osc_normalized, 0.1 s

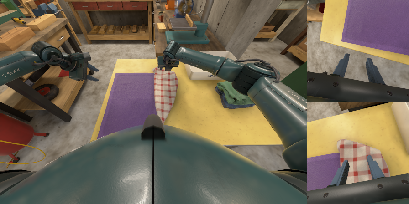R 662 -78 913, 57 2 -82, 4 -100 1, 46. L 546 309 955, 48 -25 -84, -87 -1 -49, 43. Base. Head 0 54. Camera 102 0 1323, 58 0 -81, 0 -100 0

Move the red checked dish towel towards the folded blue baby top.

[0.043, 0.017, -0.065, 0.000, 0.000, 0.000, 0.17, 0.000, 0.000, 0.000, 0.000, 0.000, 0.000, 0.22, 0.000, 0.000, 0.000, 0.000, 0.000]
